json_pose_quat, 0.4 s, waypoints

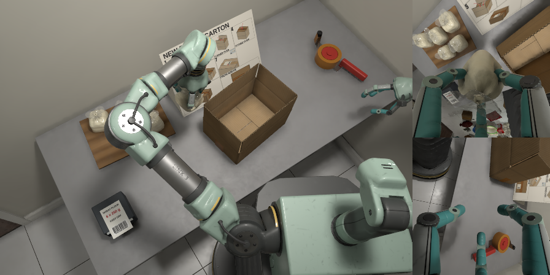R 518 -322 210, 11 63 -77, 92 22 32, 66, tips 0 -41 147, 36 21 147, -35 20 146. L 491 338 338, 2 14 -99, 47 -87 -11, 53, tips 0 35 147, 32 -20 146, -27 -15 146. Base. Camera -61 309 1252, 40 -2 -92, -4 -100 0
{"right": {"position": [0.518, -0.322, 0.210], "rotation": [0.144, -0.541, -0.769, -0.310], "gripper": 0.066, "thumb": [0.000, -0.041, 0.147], "index": [0.036, 0.021, 0.147], "middle": [-0.035, 0.020, 0.146]}, "left": {"position": [0.491, 0.338, 0.338], "rotation": [0.064, -0.967, -0.244, -0.027], "gripper": 0.053, "thumb": [0.000, 0.035, 0.147], "index": [0.032, -0.020, 0.146], "middle": [-0.027, -0.015, 0.146]}, "base": [0.000, 0.000, 0.000]}

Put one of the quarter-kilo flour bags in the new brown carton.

{"right": {"gripper": 0.067, "index": [0.036, 0.021, 0.146]}, "left": {"position": [0.497, 0.287, 0.339], "rotation": [0.069, -0.997, 0.037, -0.009], "gripper": 0.039, "thumb": [0.000, 0.026, 0.143], "index": [0.022, -0.013, 0.143], "middle": [-0.016, -0.009, 0.142]}, "base": [0.000, 0.001, -0.001]}
